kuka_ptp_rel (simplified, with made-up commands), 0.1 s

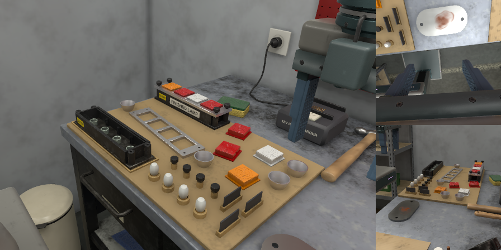R joints 33 6 0 105 0 69 -33, 408 -227 252, 0 0 -100, 0 -100 0, 77. Torso joints 541. Base. Camera 110 -321 415, 60 65 -48, 75 -66 5

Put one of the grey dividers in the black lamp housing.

PTP_REL {A1 -1.53, A2 -0.29, A3 1.03, A4 2.48, A5 -0.08, A6 -2.13, A7 2.55}
GRIP(36.7)
